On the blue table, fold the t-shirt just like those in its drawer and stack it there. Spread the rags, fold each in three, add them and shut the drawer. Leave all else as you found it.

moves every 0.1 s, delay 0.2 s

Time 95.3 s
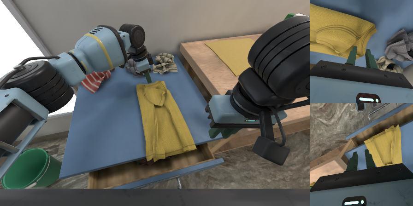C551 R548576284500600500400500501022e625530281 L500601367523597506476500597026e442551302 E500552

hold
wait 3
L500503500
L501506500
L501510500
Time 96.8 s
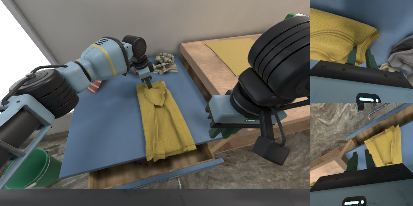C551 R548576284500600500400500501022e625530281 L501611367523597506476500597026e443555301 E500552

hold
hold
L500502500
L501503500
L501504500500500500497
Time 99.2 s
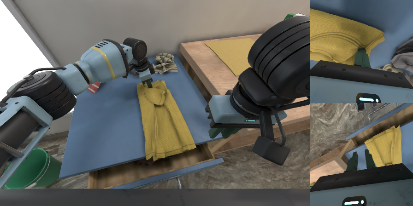C551 R548576284500600500400500501022e625530281 L502611365524597506477500597000e441557301 E500552

hold
L500502499499500501506
L500499500498500501509
L500496501497500502500
L501493502497499502508
L502494503498499502500
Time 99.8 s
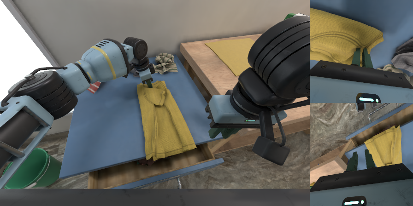C551 R548576284500600500400500501022e625530281 L502610365522597504476502597008e443556301 E500552

L502497504498500501510
L502499505
L502500505
L501503503
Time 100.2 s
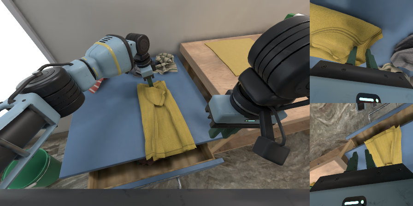C551 R548576284500600500400500501022e625530281 L502609367521598501476504597026e449554301 E500552

L500506501
L500508500
L500506500
L500503500
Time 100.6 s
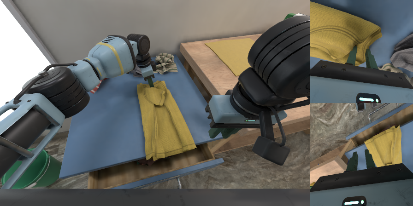C551 R548576284500600500400500501022e625530281 L503611367521598501476504597026e451554301 E500552

hold
L500502501
hold
L500502500
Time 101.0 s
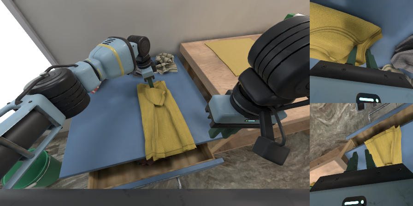C551 R548576284500600500400500501022e625530281 L503611368521598501476504597026e451555301 E500552

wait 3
L500503500
hold
L500504500
hold
hold
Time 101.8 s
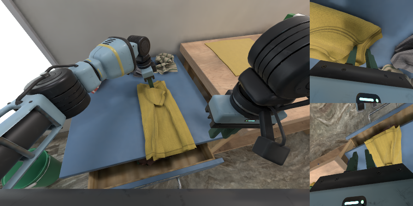C551 R548576284500600500400500501022e625530281 L503611368521598502476504597026e452555301 E500552

L500505500
hold
hold
L500504500
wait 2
L500505500501500501500
L500504500503500501500
L500504500503500501500
hold
L500505500
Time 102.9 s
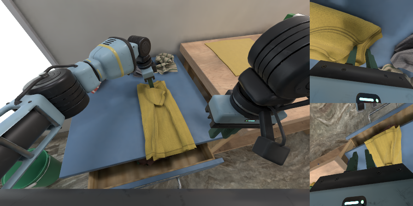C551 R548576284500600500400500501022e625530281 L503611368520598504476501597026e450555301 E500552

hold
hold
L500504500
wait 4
L501505500501500500494
L501505499
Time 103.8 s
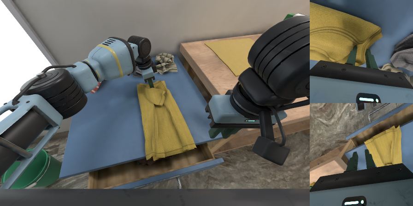C551 R548576284500600500400500501022e625530281 L503611368519598505476500597026e449555301 E500552

L500505499500500500494
L500505499
L500504499500500500496
L500505499
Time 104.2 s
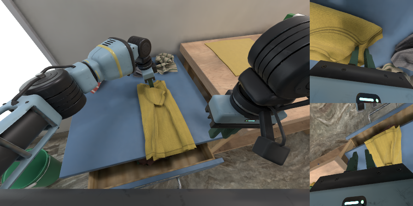C551 R548576284500600500400500501022e625530281 L503611367519598505476500597016e449555301 E500552

L500505499500500500497
L500505498
L500505498500500500495
L500505498500500500495
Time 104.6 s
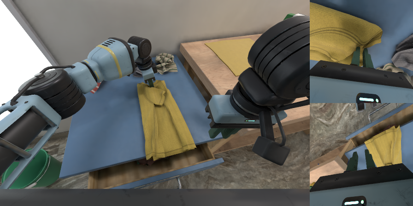C551 R548576284500600500400500501022e625530281 L503611367520598505476499597010e448555301 E500552

hold
L500505499
hold
hold
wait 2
